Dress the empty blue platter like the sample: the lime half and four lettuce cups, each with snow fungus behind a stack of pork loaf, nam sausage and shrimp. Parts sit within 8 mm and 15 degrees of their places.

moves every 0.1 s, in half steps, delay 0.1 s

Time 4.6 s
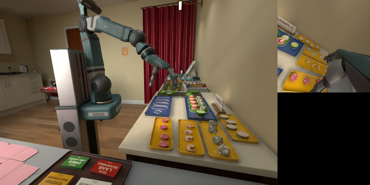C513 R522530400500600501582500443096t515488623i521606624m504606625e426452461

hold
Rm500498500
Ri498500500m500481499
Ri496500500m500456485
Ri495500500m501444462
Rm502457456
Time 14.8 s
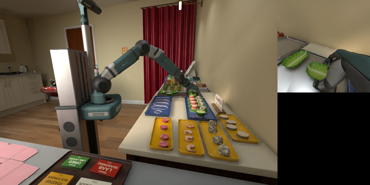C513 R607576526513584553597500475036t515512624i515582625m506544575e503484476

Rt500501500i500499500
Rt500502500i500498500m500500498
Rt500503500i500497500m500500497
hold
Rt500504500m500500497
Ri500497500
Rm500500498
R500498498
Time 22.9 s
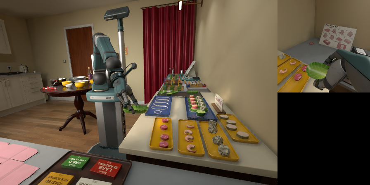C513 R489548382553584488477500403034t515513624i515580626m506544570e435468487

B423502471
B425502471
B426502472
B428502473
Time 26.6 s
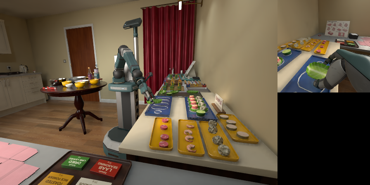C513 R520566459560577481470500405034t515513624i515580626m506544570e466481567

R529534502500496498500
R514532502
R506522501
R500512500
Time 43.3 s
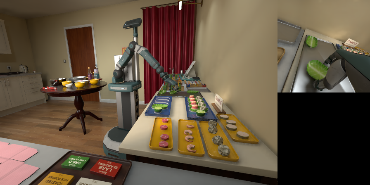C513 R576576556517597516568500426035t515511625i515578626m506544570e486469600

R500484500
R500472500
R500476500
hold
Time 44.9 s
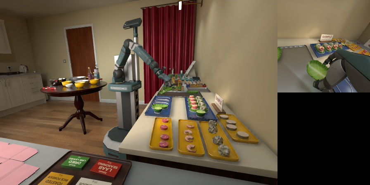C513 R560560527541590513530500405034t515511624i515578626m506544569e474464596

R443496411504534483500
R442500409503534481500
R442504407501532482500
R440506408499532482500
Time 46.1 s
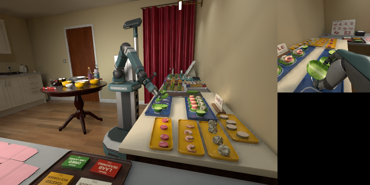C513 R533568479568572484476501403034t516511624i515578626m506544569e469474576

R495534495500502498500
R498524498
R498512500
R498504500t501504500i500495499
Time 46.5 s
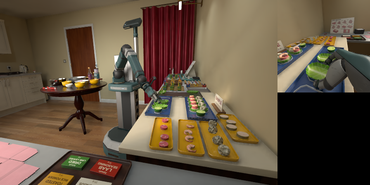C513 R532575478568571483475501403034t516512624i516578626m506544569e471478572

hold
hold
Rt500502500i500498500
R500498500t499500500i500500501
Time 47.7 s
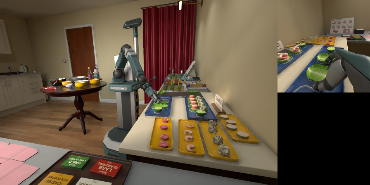C513 R532573478568571483475501403042t515508624i515585626m506543573e471478572

R510448539502488512500m500500501
R517452560503482518500
R521468576505476523500
R524480583504472528500
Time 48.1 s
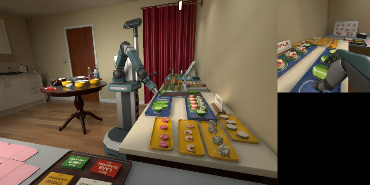C513 R534565487563577489484500401041t515508624i515585626m506543574e469471579

R526484583502470526500
R526488581501470524500
R526492579501468524500
R525494577500468524500
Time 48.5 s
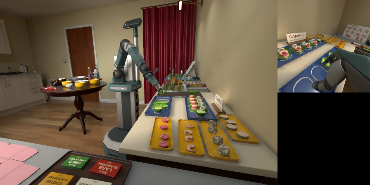C513 R539562506547588503507500400041t515508624i515585626m506543574e468464590

R525494575497466523500
R525496571497466521500
R522498570495466521500
R522500568495466519500
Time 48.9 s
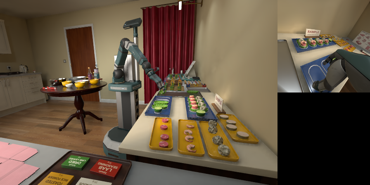C513 R542562519532594509528500404041t515508624i515585626m506543574e467461595

R522500568494466517500
R522502566494466517500
R521502564492466517500
R519506564492466515500
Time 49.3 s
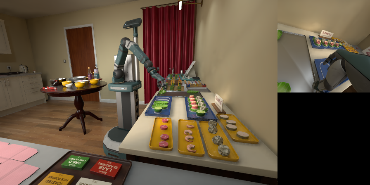C513 R545562532518598510550500413041t515508624i515585626m506543574e467459600

R519506562490464514500
R519506562488464514500
R519506562490464512500
R519508562490466512500
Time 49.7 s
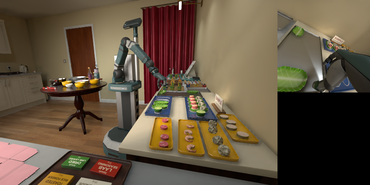C513 R548563544505600505570500429041t515508624i515585626m506543574e468458604

R517508560487466510500
R517512560487466510500
R516514556487466508500
R513520549489472508500
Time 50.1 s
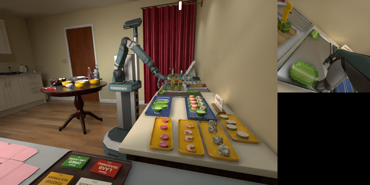C513 R551565556498600497585500448041t515508624i515585626m506543574e468457608

R510522539491478505500
R506518527494486503500
R504508514
hold
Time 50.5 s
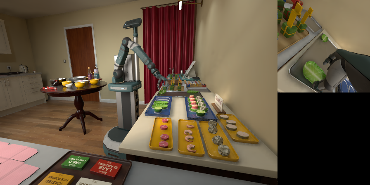C513 R552569562496599490592500461041t515508624i515585626m506543574e470458609

hold
R500502502t500498501i500501500
R500512500t500495501i500504500
R502522500t500496500
R508524497
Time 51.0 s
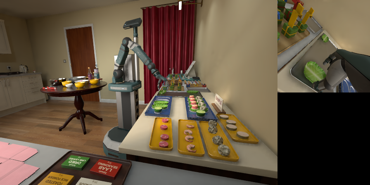C513 R552570562496599490592500461044t515506625i515587626m506543574e471458609

R514520496
R517516493500500500500
R519514491
R515508494
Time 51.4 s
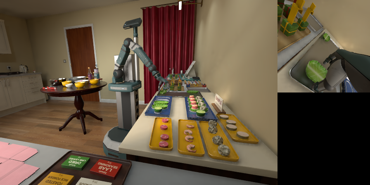C513 R555574562496599491592500461047t515504624i515589626m506543574e475460607

R510502497
hold
hold
hold
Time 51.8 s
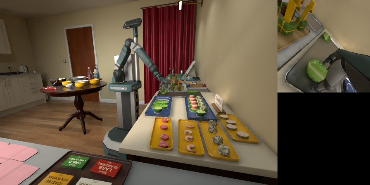C513 R557576561496599491592500461047t515504624i515589626m506543574e477461606

Rt500506500i500496500
hold
hold
Rt500505500i500496500
Rt500505500i500496500
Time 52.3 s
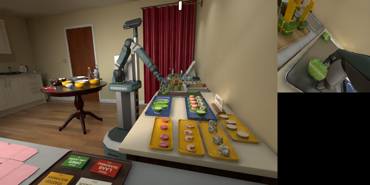C513 R557576561496599491592500461040t515509624i515585626m506543574e477461606

Ri500496500
Rt500504500i500496500
Rt499500500i500499500
Rt500502500i500498500m500500498
Rt500503500i500497500m500500497
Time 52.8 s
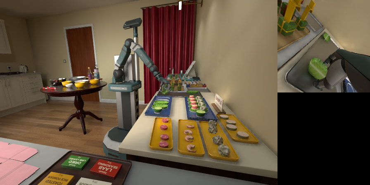C513 R557576561496599491592500461035t515513624i515582626m506543574e477461606

Rt501503500m500500497
Rm500500497
Rt500503500i500497500
hold
hold
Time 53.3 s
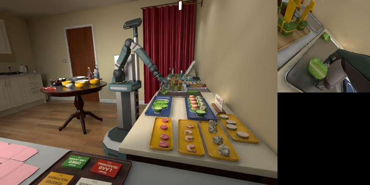C513 R557576561496599491592500461034t515513624i515581626m506544570e477461606

R500488500
R500474500
R500460500
R498454500
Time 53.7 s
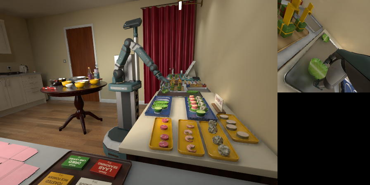C513 R557572561496599491592500461034t515513624i515581626m506544570e475461606

R500452500
R500460500
R500476500
hold
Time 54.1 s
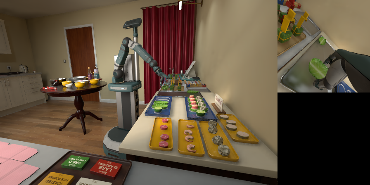C513 R557564561496599491592500461034t515513624i515581626m506544570e471458609

hold
hold
B501500501
B506500503
B512500505
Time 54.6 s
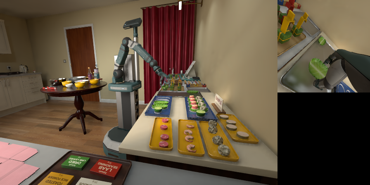C513 R557563561496599491592500461034t515513624i515581626m506544570e470458609

B519500508
B525500512
B532500515
B538501518
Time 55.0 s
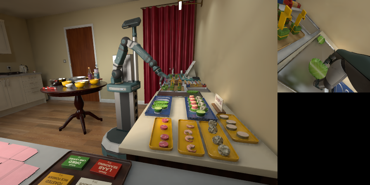C513 R555563556496599491593500463034t515513624i515581626m506544570e468458604

B544501520
R500500500500498500500 B549501522
B555501522
R500500500 B559501526
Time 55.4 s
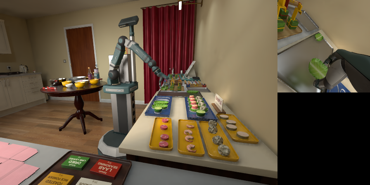C513 R552563545497599490595500469034t515513624i515581626m506544570e463458589

B563502528
B567502530
B570502530
B573502531
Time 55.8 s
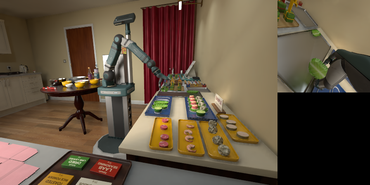C513 R549563530497599490597500477034t515513624i515581626m506544570e457458567

B575502533
B577503534
B578503534
B578503534
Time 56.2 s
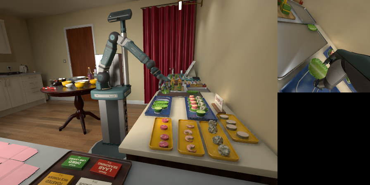C513 R547563510499599490599500488034t515513624i515581626m506544570e451458533

B578502532
B577503533
B576503534
B574503533
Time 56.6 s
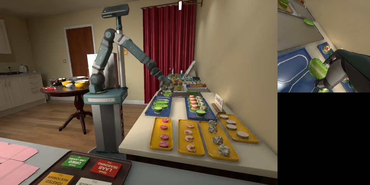C513 R547563493499599490600500496034t515513624i515581626m506544570e449458512

R500500502500500500500 B572502529
B569502528
B565502528
B561502527
